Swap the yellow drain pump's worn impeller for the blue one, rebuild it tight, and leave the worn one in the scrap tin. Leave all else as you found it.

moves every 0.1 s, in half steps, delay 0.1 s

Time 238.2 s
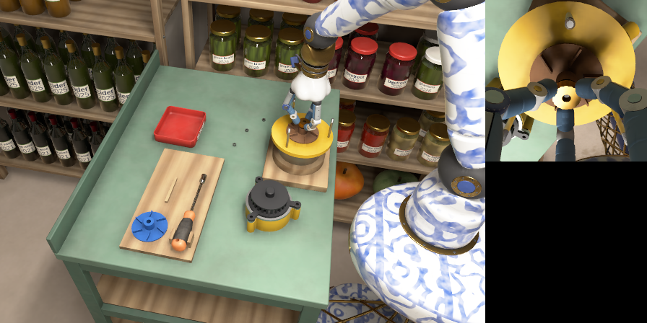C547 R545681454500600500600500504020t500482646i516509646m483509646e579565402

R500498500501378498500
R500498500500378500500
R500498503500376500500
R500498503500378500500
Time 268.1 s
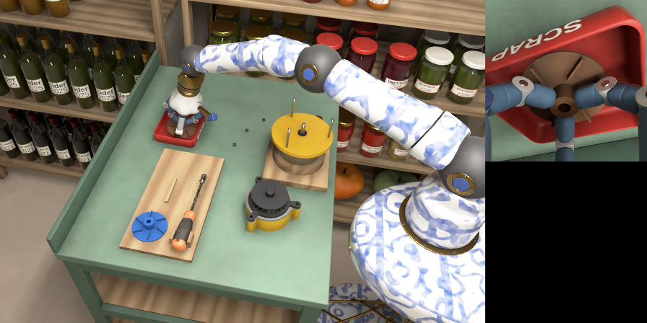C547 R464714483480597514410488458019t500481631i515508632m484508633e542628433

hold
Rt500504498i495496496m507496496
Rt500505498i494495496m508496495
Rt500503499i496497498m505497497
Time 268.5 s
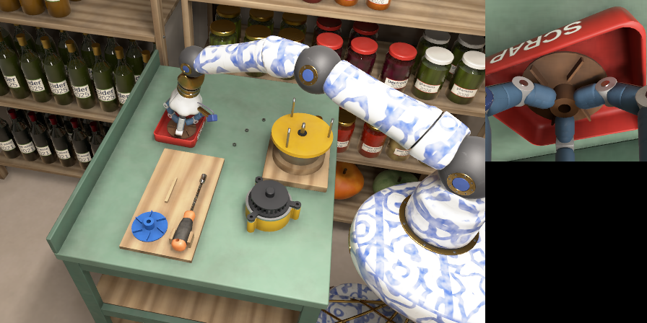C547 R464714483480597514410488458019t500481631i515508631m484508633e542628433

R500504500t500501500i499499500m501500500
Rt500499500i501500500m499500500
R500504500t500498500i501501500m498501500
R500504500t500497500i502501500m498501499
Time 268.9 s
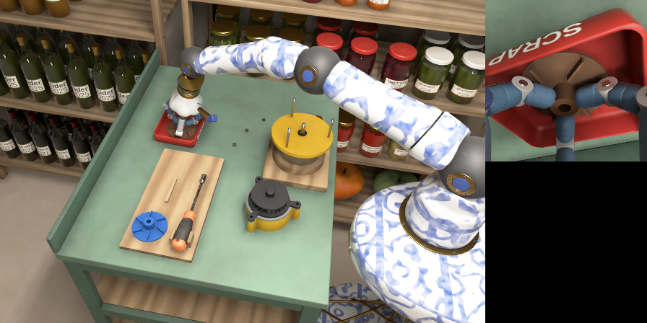C547 R464715483480597514410488458022t500480632i516508632m483508634e542629433

hold
R500500500
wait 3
Rt500498501
hold
R500498500t500498501
R500490500
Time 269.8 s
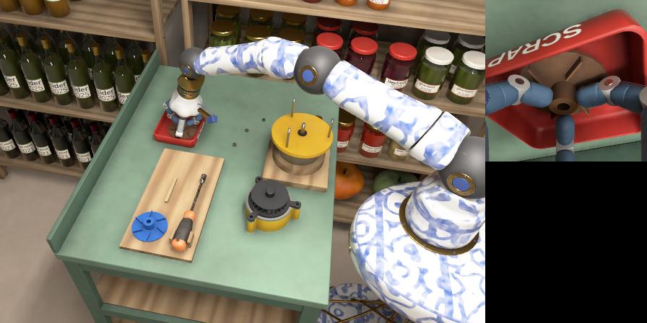C547 R464715483480597514410488458025t500478631i517509632m482509633e542629433

R500476500
R500460500t500501500i502501500m499501500
R500452500
R500458500i502502501
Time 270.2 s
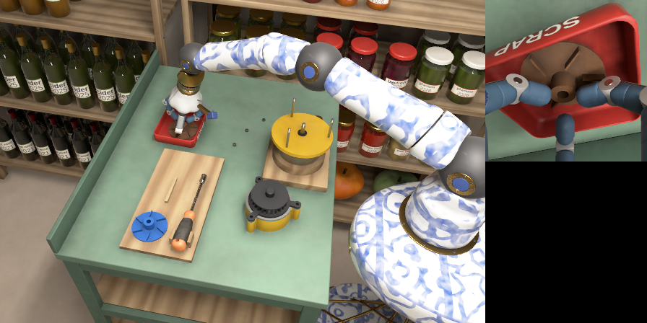C547 R464709483480597514410488458026t500477632i517509632m481510633e543624433

R500470500t500500501m500501500e507486503
Rt500500501
R502496501
hold
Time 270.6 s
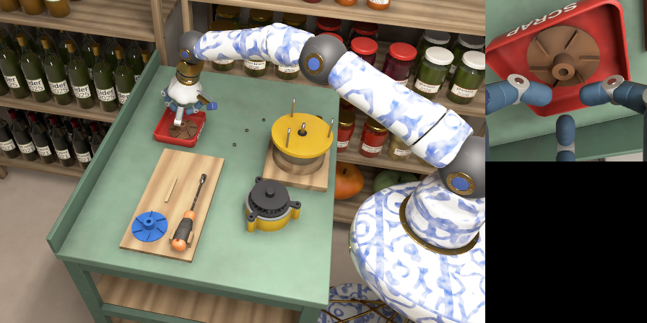C547 R464704483480597514410488458028t500478633i519511633m481511633e544622434

hold
R497492482t500496500i504502500m496502500
R495488462500500497500
R489488432497500495500
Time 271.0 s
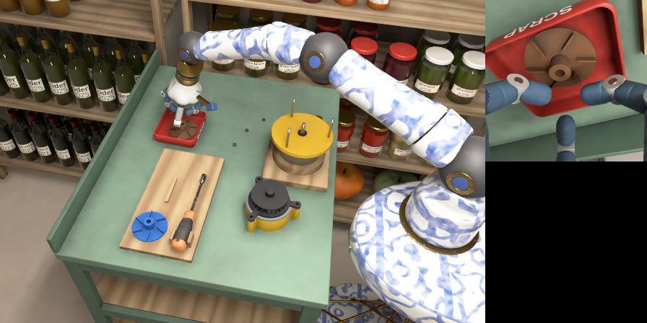C547 R464703480481597514410488458033t500475633i521512633m479512633e544619432

R488494407495500493500m499501500
R485498392493500492500
R486498391493500492500
R483500391493500492500
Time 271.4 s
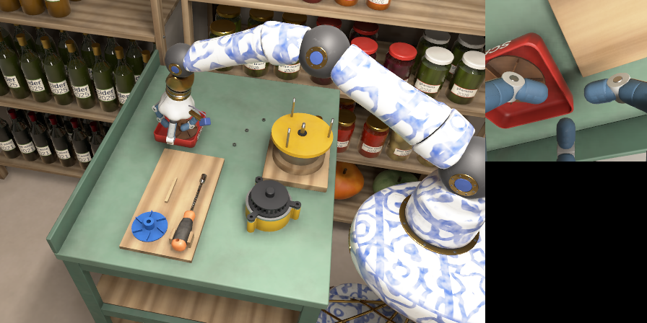C547 R461702459486598511409491458036t500474633i523513633m478513633e541611424

R483500391493500492500
R485500392493500492500
R486500391493500492500
R483498391493498492500
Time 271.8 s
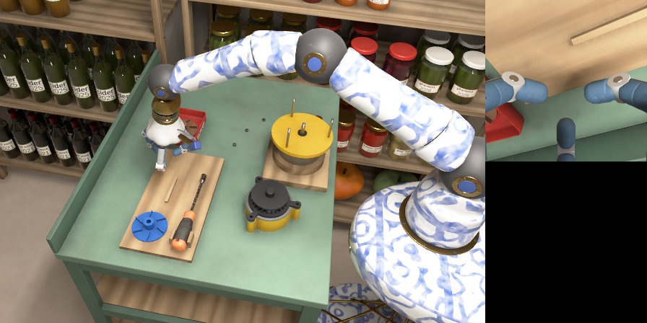C547 R458702435491599507409495459036t500474633i523513633m478513633e536608414

R483500391493498492500
R485500392493500492500
R486500393493500492500
R486500403495500493500
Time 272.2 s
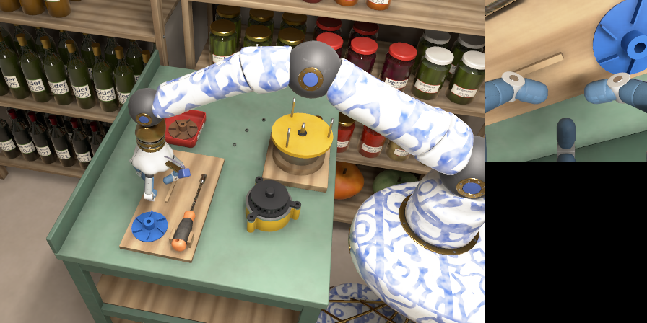C547 R455702412497600503409498459036t500474633i523513633m478513633e532609403

R488500416497500495500
R492500440495500496500
R496500463497500497500
R497500485
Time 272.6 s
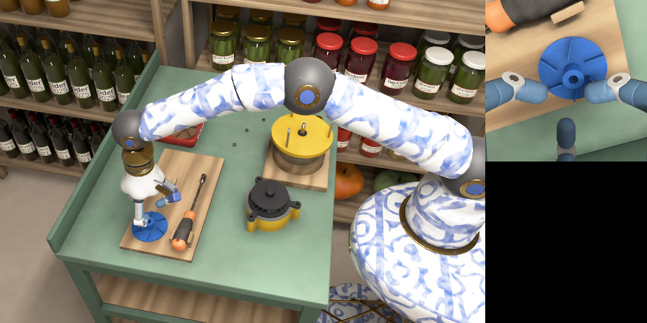C547 R453702399500600500409500459036t500474633i523513633m478513633e529612397

hold
hold
hold
R500506500
R499516502
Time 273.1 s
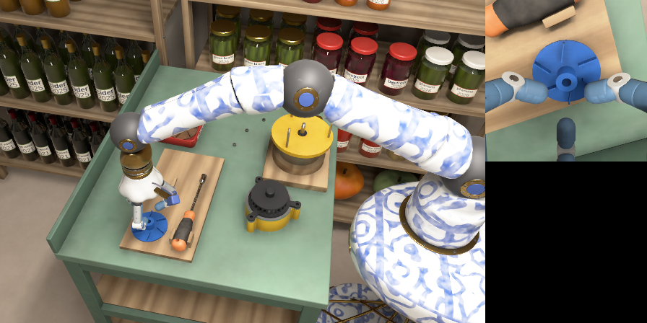C547 R453703398500600500409500459036t500474633i523513633m478513633e529612397

R499528502
R497536500
R498536499
R500532500
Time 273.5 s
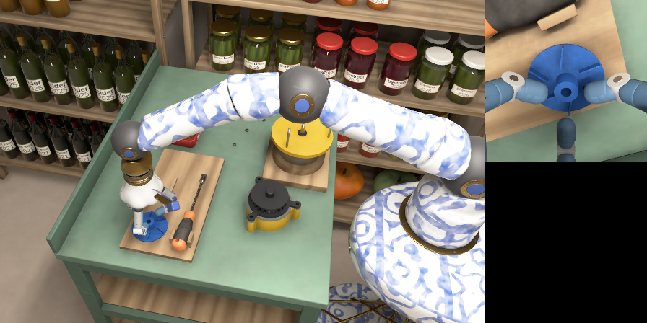C547 R452710398500600500409500459036t500474633i523513633m478513633e528616397

R500522500
R500514500
hold
R502502501
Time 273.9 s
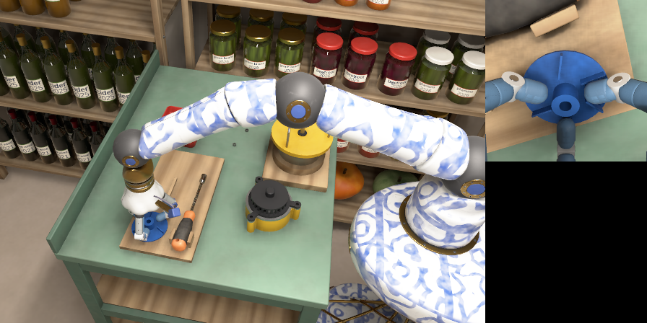C547 R452713398500600500409500459036t500474633i523513633m478513633e527618397

hold
hold
Rt500504500i497499500m503498500
Rt500506500i495497500m505497500
hold
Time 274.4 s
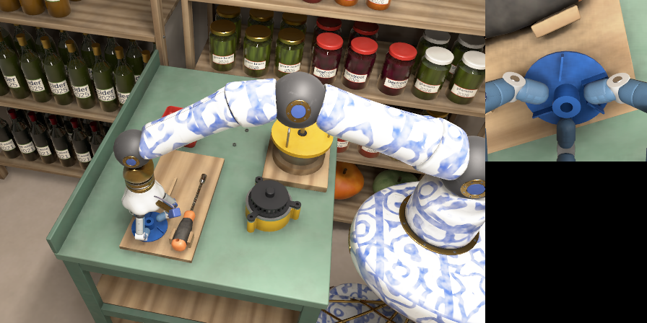C547 R452713398500600500409500459031t500477633i521512633m480512633e527618397

Rt500504500i495497500m505497500
Rt500503500i495497500m505497500
Rt500503500i495497500m505497500
Rt500503500i495497500m505497500
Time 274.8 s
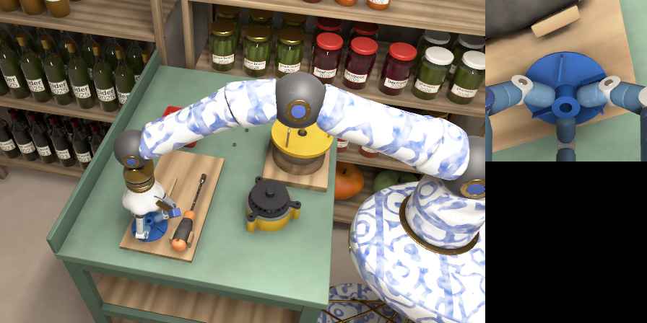C547 R452713398500600500409500459021t500481633i516509633m485509634e527618397

Rt500500499i497499498m503499498
Rt500503497i494497495m506497495
Rt500505495i491495492m509495492
Rt500506496
Ri492496495
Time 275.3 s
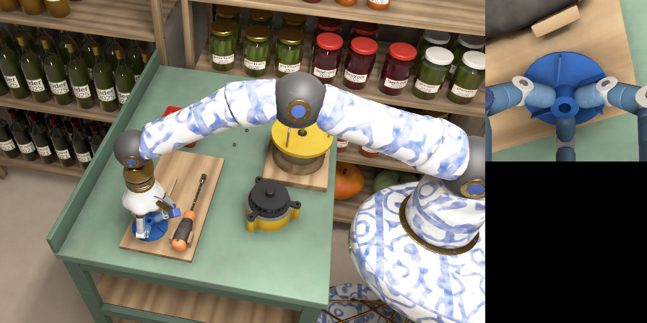C547 R452713398500600500409500459018t500482632i515508632m486508632e527618397

Rm508496495
hold
hold
R500496500
R500494500
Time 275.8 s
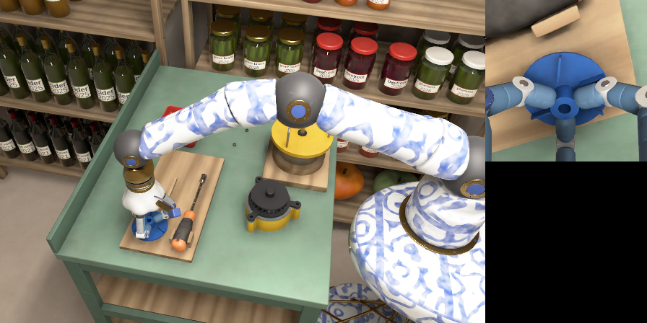C547 R452713398500600500409500459018t500482632i515508632m486508632e527618397

R500492500
R500490500
R500478500
R502462501
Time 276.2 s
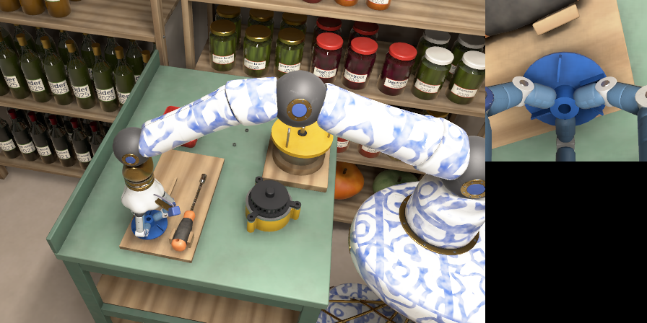C547 R452710398500600500409500459018t500482632i515508632m486508632e528617397

R507434503500498500500
R512408507e524446512
R518392510500498500500
R520388514498498499500
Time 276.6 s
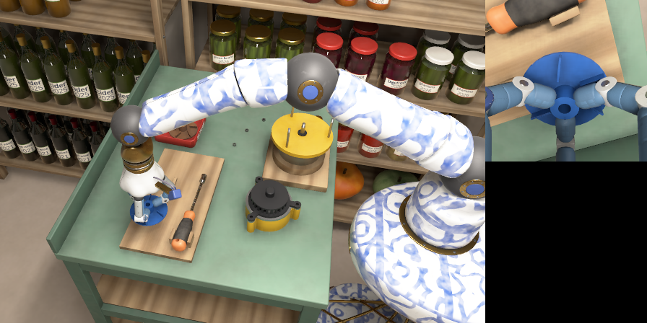C547 R454693400499600500409500458018t500482632i515508632m486508632e532606398

R521388512498496499500
R529392516
R550410528501494498500
R571436542501492498500
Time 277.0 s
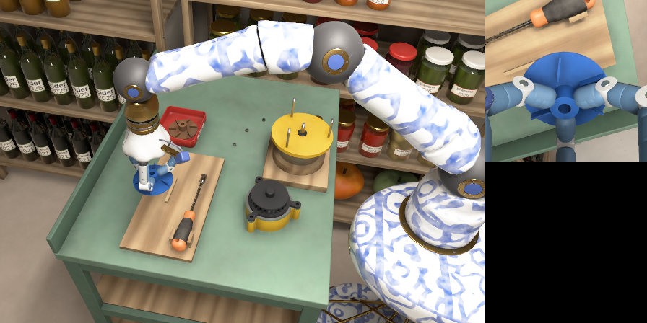C547 R461671403499600500411500455018t500482632i515508632m486508632e541592400

R588466553498488499500
R594488558498488499500
R599498559501488498500
R597500558501486498500
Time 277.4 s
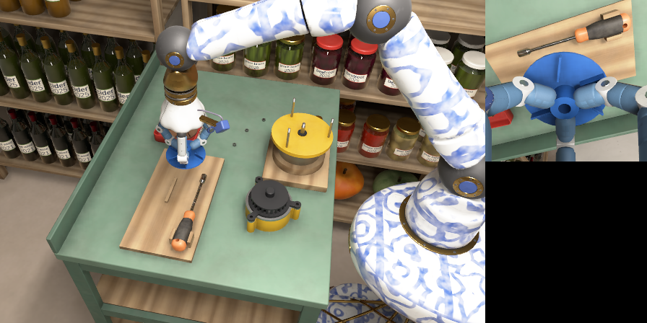C547 R480667415499600500415499447018t500482632i515508632m486508632e557578405

R599500559500486497500
R600500561500488497500
R599500559500488497500
R598500557501488498500
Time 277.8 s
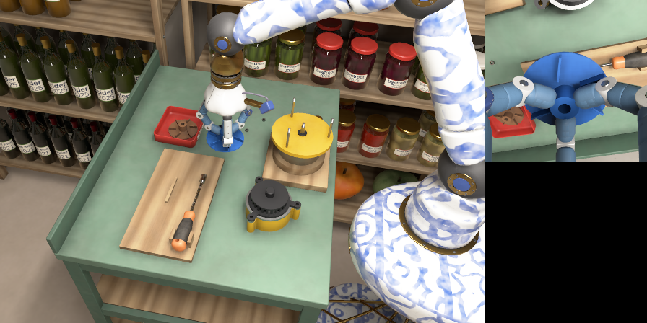C547 R501667428499600500420500439018t500482632i515508632m486508632e572569407

R599500559501488498500
R599498559500488497500
R599498559500488497500
R597500558501488498500
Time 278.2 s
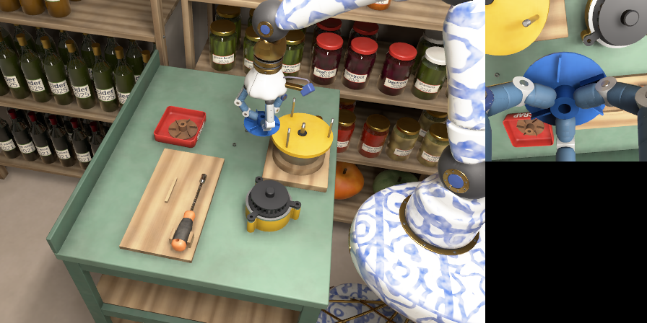C547 R522667440500600500426500433018t500482632i515508632m486508632e585564406

R597502558501486498500
R594508556501488498500
R576528546498490499500
R555546534500492497500
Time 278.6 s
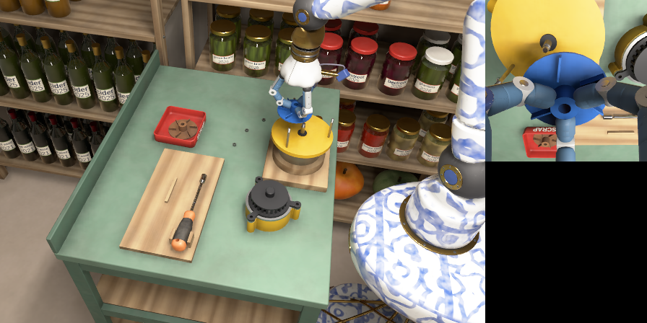C547 R541669451499600500432499426018t500482632i515508632m486508632e592562405

R529546518501496498500
R511534506
R503516500
hold
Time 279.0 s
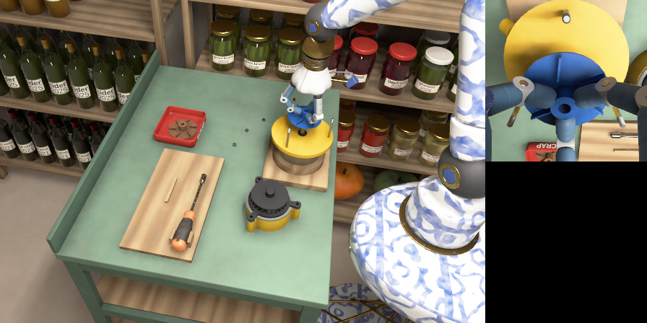C547 R545677454500600500434500425018t500482632i515508632m486508632e591564409

R500500500
hold
Rm508495495
R498504499
R498508499
R498512499
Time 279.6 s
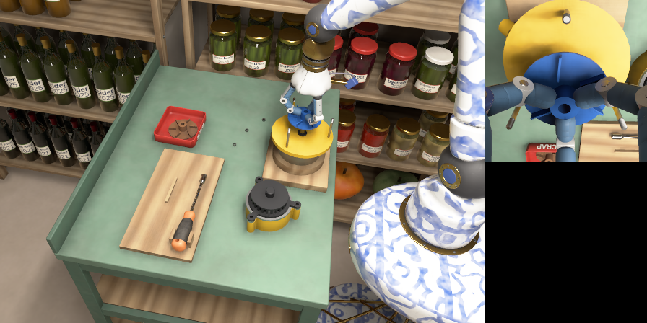C547 R545678454500600500434500425018t500482632i515508632m486507632e591564409

R500512500
R500510500
R500510500
R500510500
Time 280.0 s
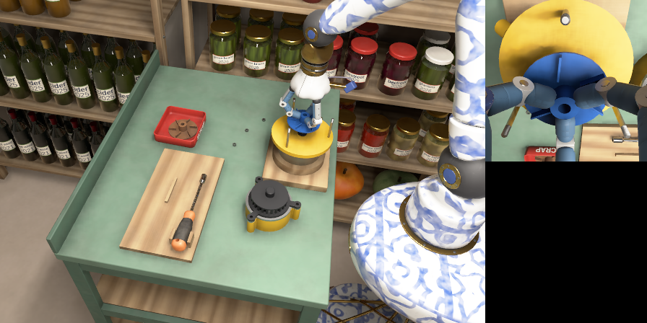C547 R545680454500600500434500425018t500482632i515508632m486507632e590565411

R500510500
R498510499
R498510499
R500510500
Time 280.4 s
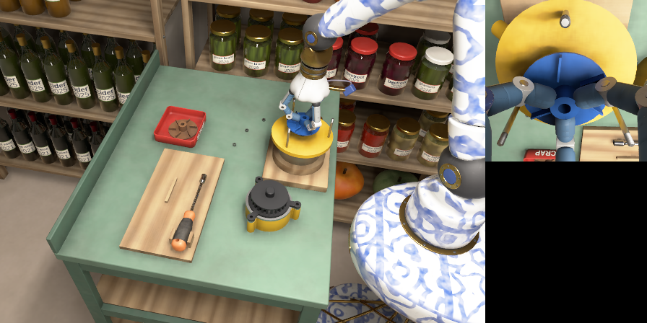C547 R545683453500600500434500425018t500482632i515508632m486507632e589565412

R500510500
R500510500
R500500500
hold
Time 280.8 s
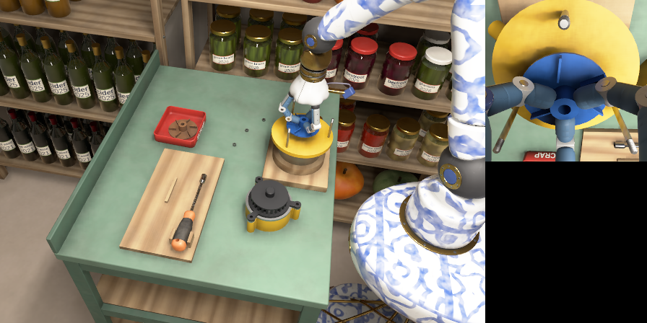C547 R545684453500600500434500425018t500481632i515508632m486507632e589566413

hold
hold
hold
hold
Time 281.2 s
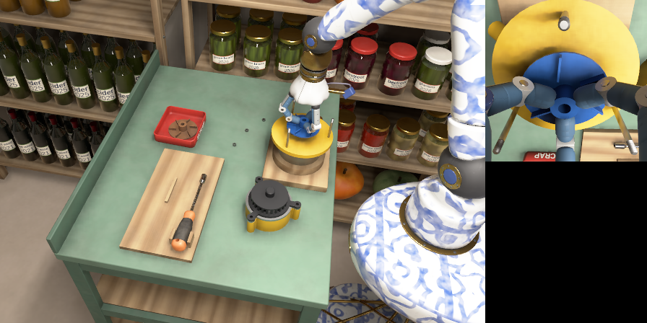C547 R545684453500600500434500425018t500481632i515508632m486507632e589566413

hold
R500502500
R500506497
R498510499
R500512500
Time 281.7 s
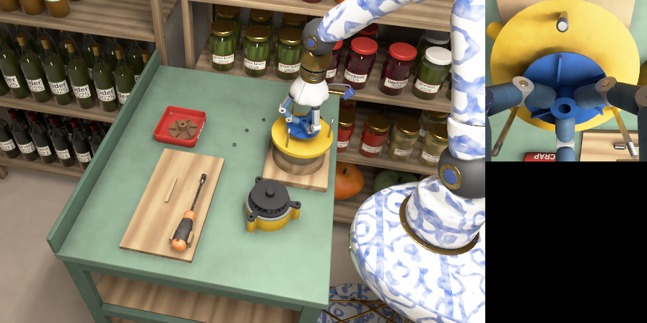C547 R545685453500600500434500425018t500481632i515508632m485507632e588566413

R500512500
R500510500
R500510500
R498510499
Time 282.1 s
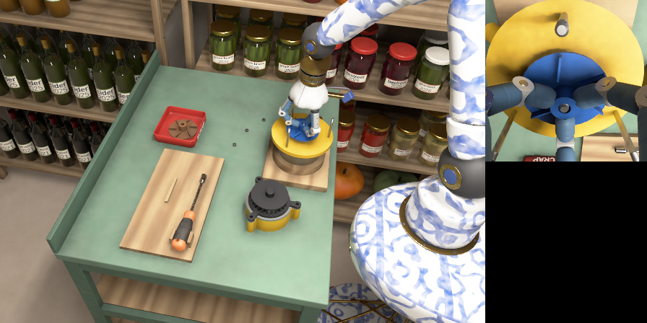C547 R545687453500600500434500425018t500481632i515508632m486507632e588567414

R498510499
R500510500
hold
hold
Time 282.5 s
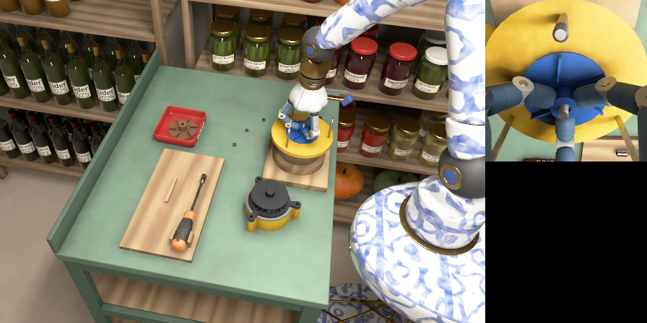C547 R545689453500600500434500425018t500481632i515507632m486507632e587567415

R500500500
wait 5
Rt500503499i496498498m504497497
Rt500501500i499500500m501500500
Rt500499500i501500500m499500500
Rt500498500i501501500m499501500
Rt500497500i502501500m498501500
hold
hold
Rt500501500
R500494500
R500484500
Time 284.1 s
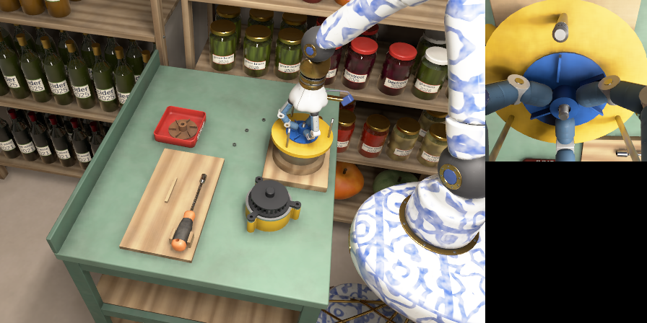C547 R545689453500600500434500425024t500478632i517509632m483509632e587567415

R499466502i501501500m498501500
R499440502
R500428516i501502500m499502500
R501430547500502500500t500499500
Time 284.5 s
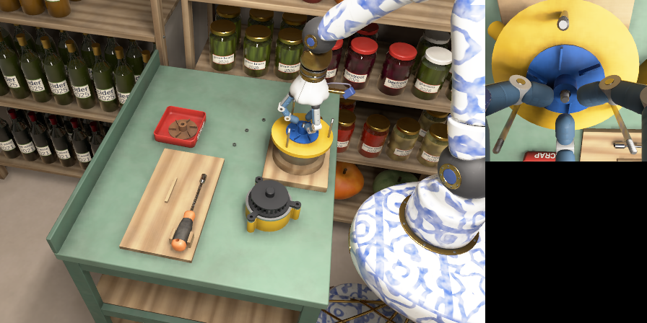C547 R545679454500600500434500425025t500479632i518509632m482509632e591564410

R501448578
R502474599497502500500
R503494608498502499500
R503504611500504500500
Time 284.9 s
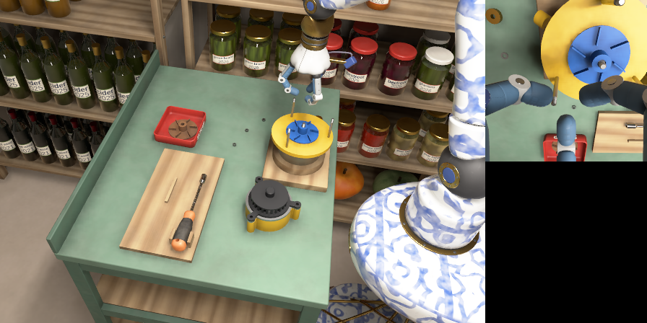C547 R545670471500600499433499426027t500478632i518511632m482511632e590568419

R501520604
R502548589
R502576571503502500500
R500596544
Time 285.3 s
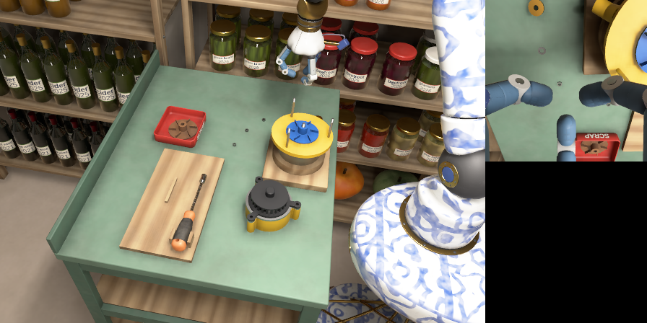C547 R546677491500600498432499427027t500478632i518511632m482511632e586579433

R500606523
R499610517
R499606517
R499596514
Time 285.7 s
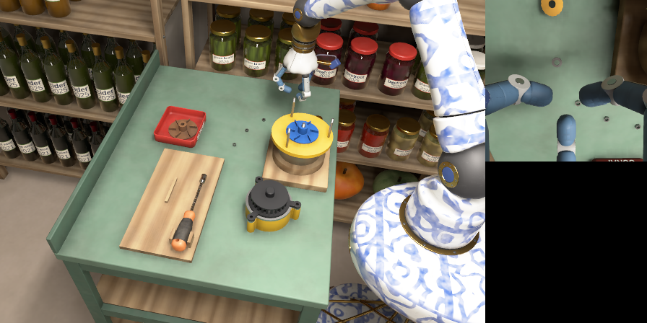C547 R546699497500600499431499428027t500478632i518511632m482511632e582591443

R500576510
R499550507
R500528503
hold
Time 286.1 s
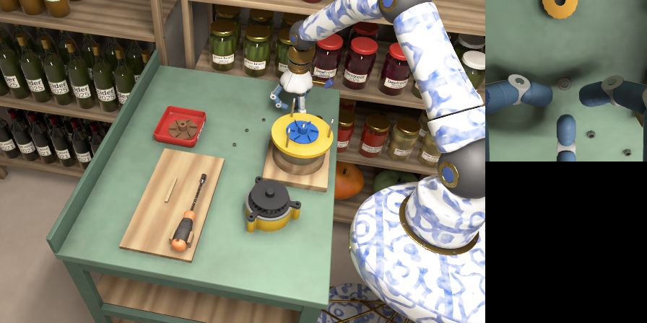C547 R545713499500600499431500428027t500478632i518511632m482511632e580598448

R500502500
R500500500
hold
R500502500
R500506500
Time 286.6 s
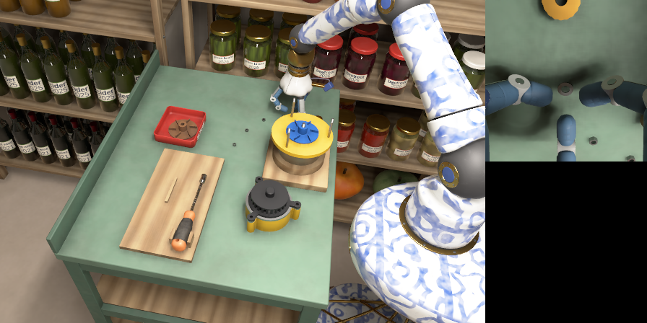C547 R546714499500600500431500428027t500478632i518511632m482511632e580598448

R500510500
R500512500
R499510502
R499510502
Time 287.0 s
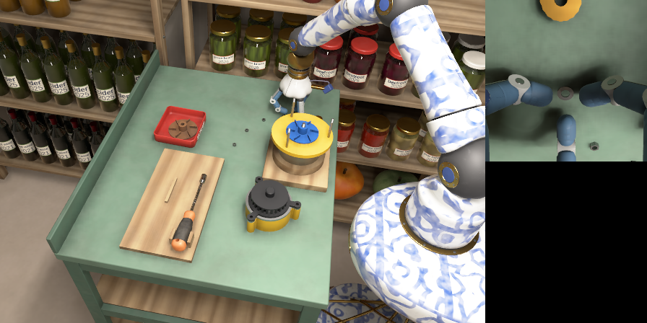C547 R545717499500600500431500428027t500478632i518511632m482511632e580600449

R500510500
R500510500
R500510500
R500508500
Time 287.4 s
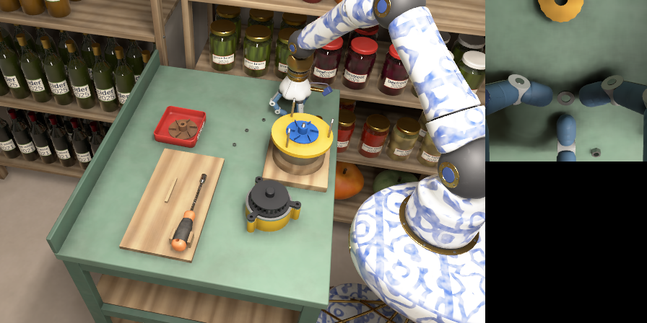C547 R545719499500600500431500428027t500478632i518511632m482511632e579601449

R500506500
R500504500
R500500500t500500501i500500501
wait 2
R500500500i501500501
hold
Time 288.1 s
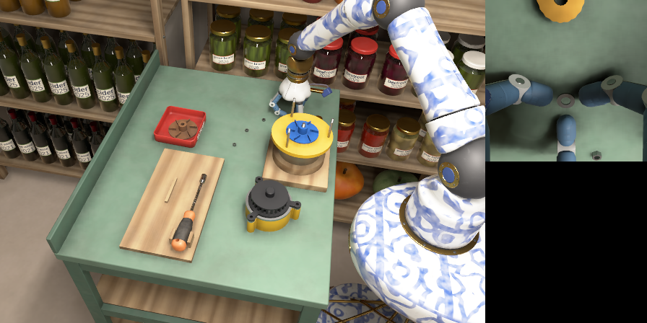C547 R545719499500600500431500428027t500478633i518511633m482511632e579602450

hold
Rt500503500i498499500m502499500
Rt500505500i496498500m504498500
hold
R500502500t500504500i496497500m504497500
Rt500504500i496497500m504497500
Ri496498500m504497500
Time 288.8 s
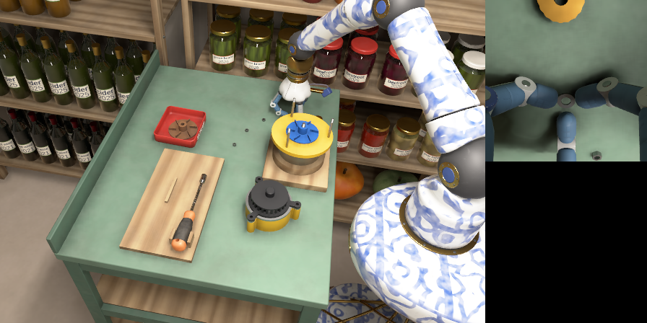C547 R545719499500600500431500428016t500484632i514508632m486508632e579602450

Rt500504500i496498500m504498500
Rt500504500i496498500m504498500
Rt500501500i499499500m502499500
Rt500501499i498498498m503498498
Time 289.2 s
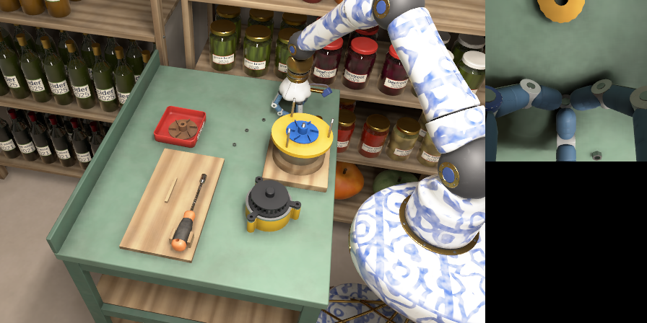C547 R545719499500600500431500428010t500487633i511507633m489506633e579602449

Rt500502497i495497496m505497496
hold
Rm504498497
hold
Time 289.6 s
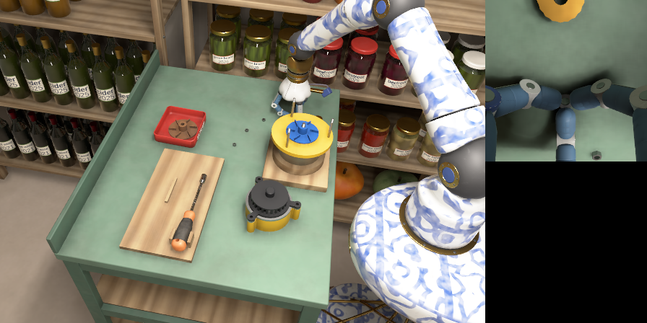C547 R545719499500600500431500428010t500486632i511506632m489506632e579602450

hold
R500498500
R500494500
R500492500
R500488500
